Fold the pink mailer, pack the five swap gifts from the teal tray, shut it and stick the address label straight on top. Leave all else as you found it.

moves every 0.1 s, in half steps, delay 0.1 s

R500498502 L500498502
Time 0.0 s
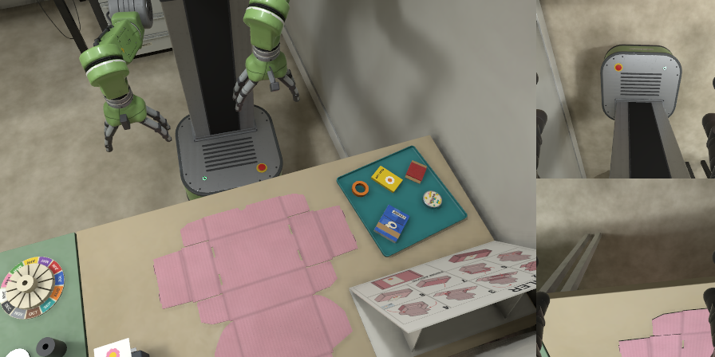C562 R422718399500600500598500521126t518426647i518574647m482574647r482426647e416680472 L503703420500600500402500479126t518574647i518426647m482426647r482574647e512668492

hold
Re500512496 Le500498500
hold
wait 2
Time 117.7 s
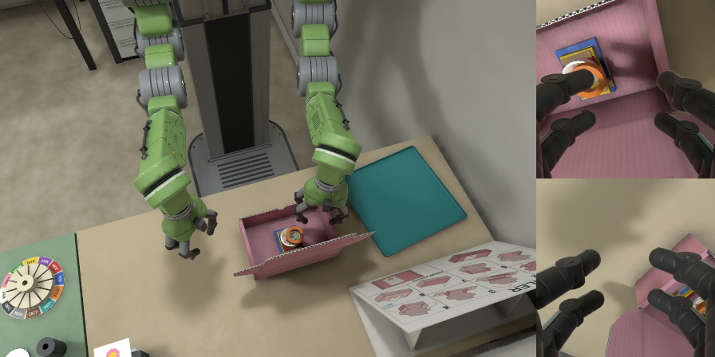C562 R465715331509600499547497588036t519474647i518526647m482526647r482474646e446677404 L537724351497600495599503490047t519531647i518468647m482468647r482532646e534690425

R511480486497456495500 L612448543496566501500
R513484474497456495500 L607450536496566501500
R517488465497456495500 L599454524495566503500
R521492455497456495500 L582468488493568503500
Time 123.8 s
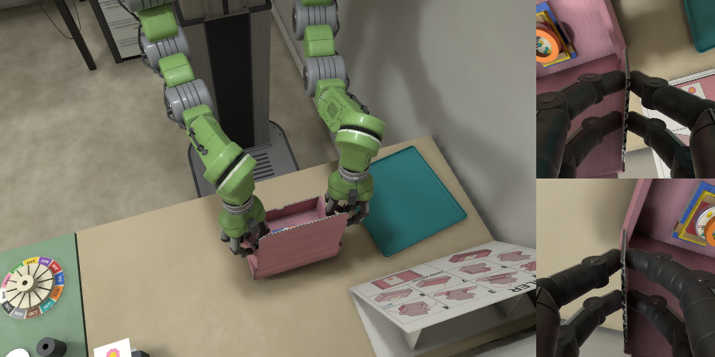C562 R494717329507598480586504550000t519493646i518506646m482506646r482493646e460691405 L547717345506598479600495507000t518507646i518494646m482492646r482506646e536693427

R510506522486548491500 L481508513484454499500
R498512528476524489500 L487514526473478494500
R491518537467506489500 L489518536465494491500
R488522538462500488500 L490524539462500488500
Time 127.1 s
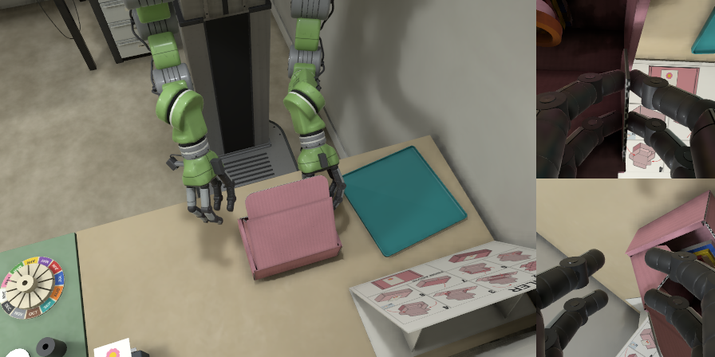C562 R476712345523584450536540584029t519477646i518523647m482523646r482477647e443707433 L540727357526568432594499535000t519506646i518493646m482493646r482506646e531721468

R533476497500430551500
R557480511493450535500
R580486526486472518500
R593492537485488505500
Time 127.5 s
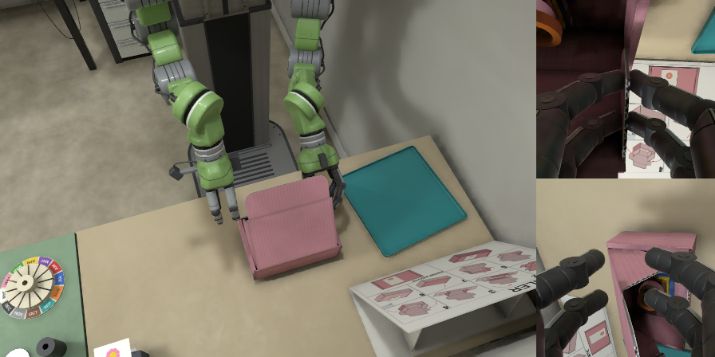C562 R486707345515589458476545586029t519477646i518523647m482523646r482477647e450697428 L540727357526568432594499535000t519506646i518493646m482493646r482506646e531722468

R594494539484498497500
R594494537483500494500
R587494536485500495500
R554496523491500496500
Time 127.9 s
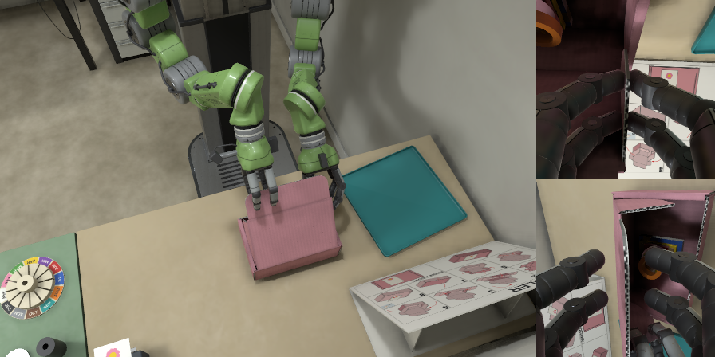C562 R504706352516584449474554580029t519477646i518523647m482523646r482477647e454700431 L540727357526568432594499535000t519506646i518493646m482493646r482506646e531721468

R518498510
hold
hold
hold
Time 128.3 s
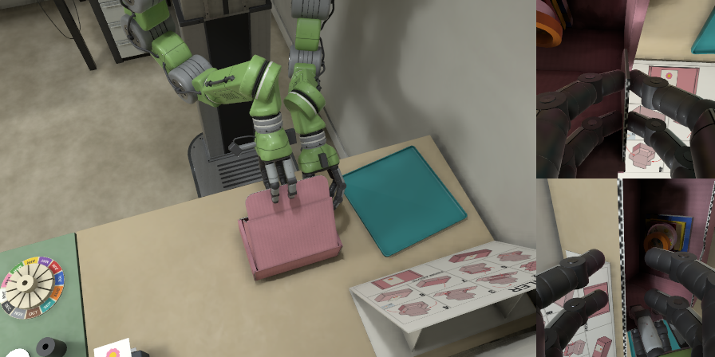C562 R511705355517582445475557578029t519477646i518523647m482523646r482477647e456701432 L541727357526568432594499534000t519506646i518493646m482493646r482506646e531721468

hold
R500500500
R500500498
hold
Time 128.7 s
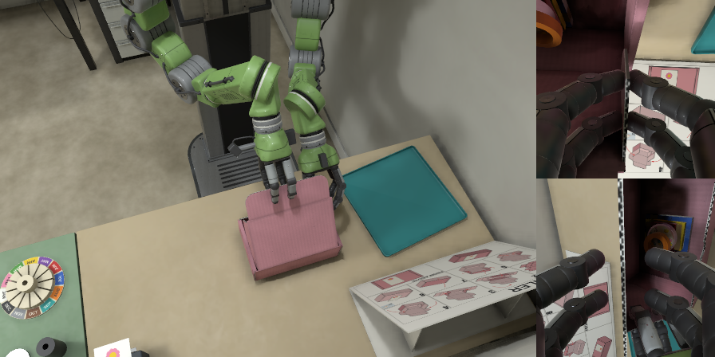C562 R511705354517582445475557578029t519477646i518523647m482523646r482477647e456701432 L541727357526568432594499535000t519506646i518493646m482493646r482506646e531722468

hold
hold
Lt500507499i500496500m500496500r500504500
Lt500506498i500495500
Lt500506498i500490503r500504499
